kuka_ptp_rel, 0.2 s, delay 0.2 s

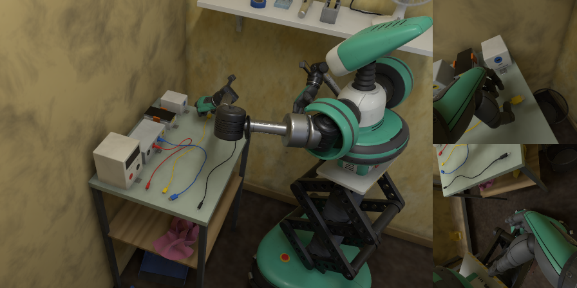R joints 12 20 -8 137 -99 112 -103, 259 -43 923, -72 64 -24, 55 32 -77, 96, tips 15 -12 123, 21 106 124, 4 106 125, -13 107 122, -28 104 102. L joints 107 48 -115 102 -133 53 -72, 612 166 838, 15 -29 -95, -90 -44 -1, 15, tips 17 -26 106, 17 -68 107, 6 -43 74, -10 -40 66, -21 -39 59. Torso joints 202. Base. Camera -314 1150 1901, 48 -55 -68, -71 -70 6

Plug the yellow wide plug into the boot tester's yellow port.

L: PTP_REL {A1 -0.96, A2 -0.52, A3 -0.16, A4 -0.68, A5 -0.92, A6 -0.68, A7 0.44}
L: GRIP(15.0)
